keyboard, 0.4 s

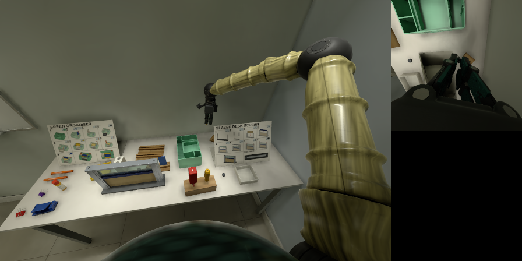R 92 567 737, 0 100 0, 22 -1 98, 10. Base. Camera 825, 0 66 75, 100 0 0

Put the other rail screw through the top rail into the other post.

> a64 r17 s61 q17 x10
